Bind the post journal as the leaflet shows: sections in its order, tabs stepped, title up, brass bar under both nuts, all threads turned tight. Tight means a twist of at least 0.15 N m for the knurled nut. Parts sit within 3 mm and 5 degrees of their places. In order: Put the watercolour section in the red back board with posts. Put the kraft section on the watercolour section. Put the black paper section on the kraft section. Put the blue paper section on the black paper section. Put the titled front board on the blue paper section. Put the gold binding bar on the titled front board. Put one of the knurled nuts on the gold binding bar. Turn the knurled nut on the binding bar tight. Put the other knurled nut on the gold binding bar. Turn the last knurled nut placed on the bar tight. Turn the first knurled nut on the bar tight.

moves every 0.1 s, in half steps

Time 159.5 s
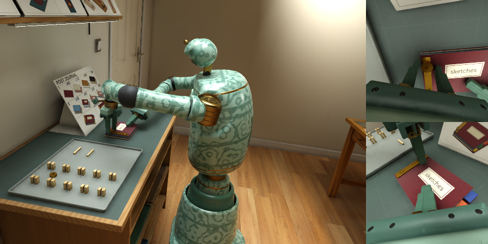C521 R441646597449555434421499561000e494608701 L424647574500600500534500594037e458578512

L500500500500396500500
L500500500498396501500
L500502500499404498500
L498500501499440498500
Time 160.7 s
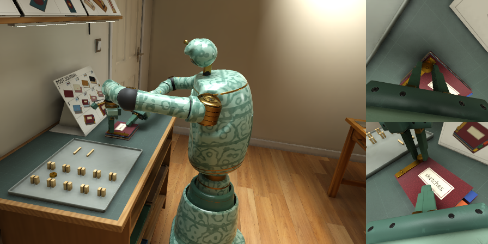C521 R441646597449555434421499561000e494608701 L424647575500600500465500594023e458581511

L500500500500588500500
L500500500501606502500
L500500500501608502500
L500500500500610500500
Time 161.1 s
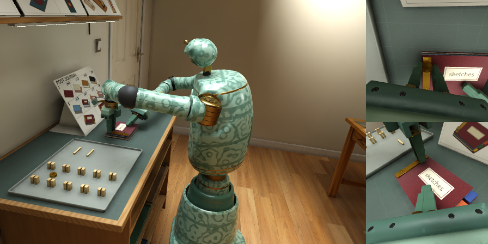C521 R441646597449555434421499561000e493608701 L424647574500600500541500591023e458578512

L500500500500606500500
L500500500500580500500
L501500502500552500500
L501500502501538502500
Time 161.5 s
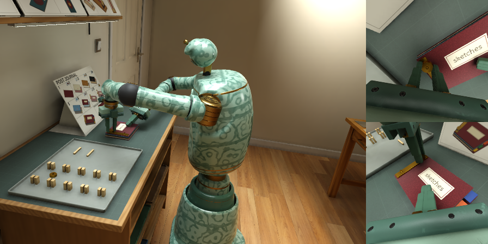C521 R441646597449555434421499561000e493608701 L424647574500600500582500557023e458577513

L501500502501538502500
L501500502500538500500
L501500502500538500500
L500500500500490500500
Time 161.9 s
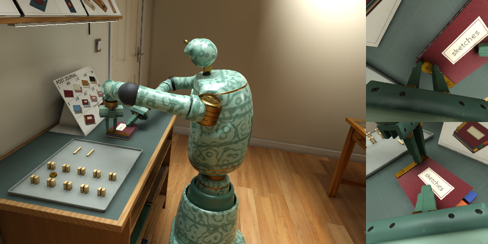C521 R441646597449555434421499561000e493608701 L424647574500600500593500537024e458576513

hold
hold
hold
hold
L500500500500508500500
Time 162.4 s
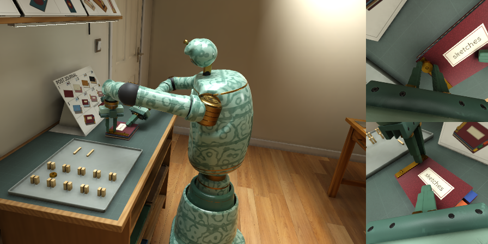C521 R441646597449555434421499561000e494608701 L424647574500600500589501546023e458576513

L500500500500518500500
L500500500500526500500
L500500500500494500500
hold
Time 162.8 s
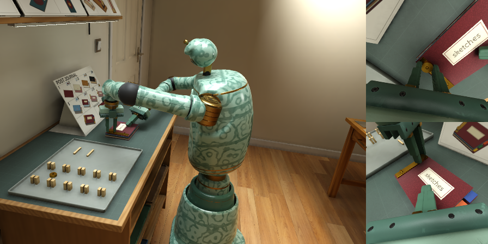C521 R441646597449555434421499561000e494608701 L424647574499600500590501544024e458576513

hold
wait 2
L500500500500500500521
hold
hold
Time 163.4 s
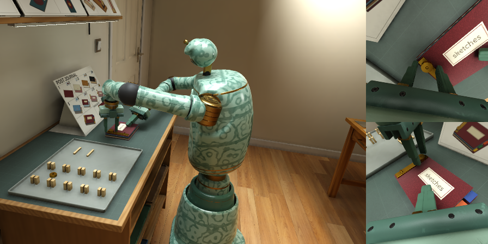C521 R441646597449555434421499561000e494608701 L424647574499600500590501545044e458576513

hold
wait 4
L497492499
L496464495500496500500
L496444487500488500500
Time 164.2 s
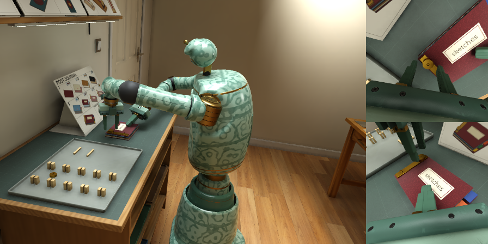C521 R441646597449555434421499561000e493608701 L424642573499600500588501547044e459574512

L489454468500476500500
L481474449499468498500
L475490437499464498500
L473496431500462500500
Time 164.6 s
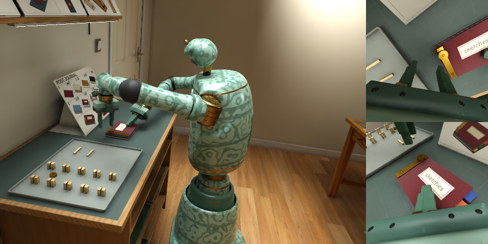C521 R441646597449555434421499561000e494608701 L420637562500600500574500567044e461570505

L470498424500462500500
L467498416500464500500
L465498408500464500500
L464500405500464500500
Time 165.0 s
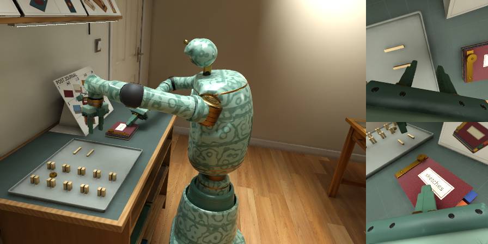C521 R441646597449555434421499561000e494608701 L414636546500600500556500583044e464571494

L466502404500464500500
L466504406498464501500
L466504406498464501500
L466504406500464500500
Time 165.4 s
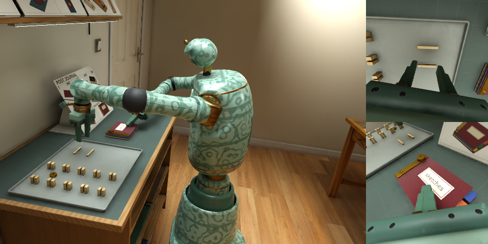C521 R441646597449555434421499561000e494608701 L406637522499600500528500596044e468573486

L466504404500464500500
L464504407500464500500
L467502414500466500500
L474500429500472500500
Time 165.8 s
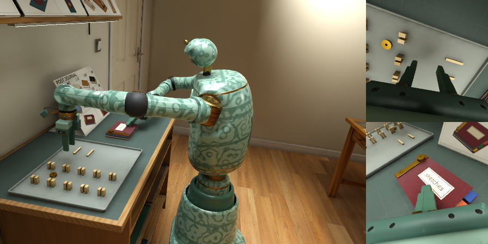C521 R441646597449555434421499561000e494608701 L400637502500600501501499600044e469575482

L485498461498484501500
L494500489498496501500
hold
hold
